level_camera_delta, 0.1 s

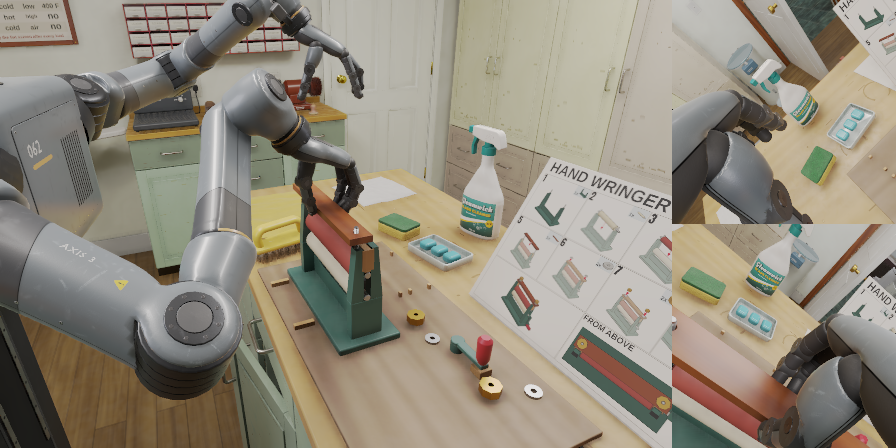R -18 287 711, 4 100 6, 90 -6 42, 32, tips 16 16 124, 25 65 125, 6 65 124, -14 64 121. L -15 136 942, 0 100 0, -98 0 -18, 96, tips 17 13 122, 29 -106 123, 6 -107 125, -18 -107 121. Base. Camera 503, -1 42 91, 100 2 0

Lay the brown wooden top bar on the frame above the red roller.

R500511500500500500485t502532492i499483494m500493497r500495499 L500500500 B500500500
